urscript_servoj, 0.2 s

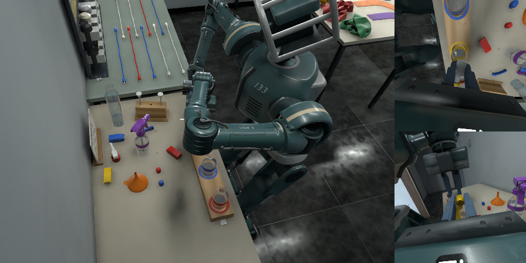R joints 52 88 -108 127 22 48 16, 261 -167 202, 28 96 7, 96 -29 4, 19. L joints 99 -2 -100 111 -85 77 6, 264 -82 188, 0 0 -100, 96 -28 0, 20. Torso joints 402. Base. Camera 519 663 1087, -20 -60 -78, -96 26 4
servoj([0.8991, 1.5413, -1.8881, 2.2203, 0.3920, 0.8301, 0.2724]) # right
rq_move(212) # right
servoj([1.7260, -0.0421, -1.7464, 1.9370, -1.4870, 1.3484, 0.1009]) # left
rq_move(209) # left
set_torso([0.402])
set_base([0.000, 0.000, 0.0000])

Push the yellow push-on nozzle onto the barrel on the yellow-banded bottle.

servoj([0.8349, 1.5162, -1.9308, 2.1898, 0.3936, 0.8749, 0.1683]) # right
rq_move(255) # right
servoj([1.7246, -0.0364, -1.7462, 1.9440, -1.4973, 1.3383, 0.1046]) # left
rq_move(255) # left
